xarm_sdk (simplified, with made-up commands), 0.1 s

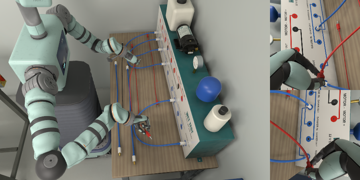R 463 -355 187, 32 -51 -80, 86 52 1, 1, tips 14 31 104, 14 50 104, 6 38 52. L 461 87 185, 42 43 -80, -74 67 -2, 1, tips 13 -30 104, 13 -49 105, 6 -37 53. Base. Camera 383 -684 1011, 5 57 -82, 100 -8 0
right.set_servo_cartesian([463.4, -355.2, 187.1, 179.0, 37.1, 120.5])
right.set_gripper_position(9)
right.move_thumb(13.5, 30.5, 104.0)
right.move_index(13.7, 50.2, 104.3)
right.move_middle(5.6, 37.8, 52.4)
left.set_servo_cartesian([461.0, 86.9, 184.8, -178.3, 37.0, -131.0])
left.set_gripper_position(8)
left.move_thumb(12.8, -29.9, 104.3)
left.move_index(13.2, -49.2, 105.5)
left.move_middle(5.9, -37.2, 53.2)
base.move(0.0, 0.0, 0.0)

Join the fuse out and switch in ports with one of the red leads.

right.set_servo_cartesian([461.9, -356.8, 187.3, 178.8, 37.0, 120.4])
right.set_gripper_position(0)
right.move_thumb(14.3, 40.8, 100.8)
right.move_index(14.8, 41.0, 101.2)
left.set_servo_cartesian([459.5, 84.8, 186.0, -178.3, 37.2, -131.1])
left.set_gripper_position(0)
left.move_thumb(13.7, -42.4, 99.6)
left.move_index(15.2, -36.2, 100.4)
left.move_middle(5.8, -37.1, 53.1)
base.move(14.7, 12.6, 0.0)
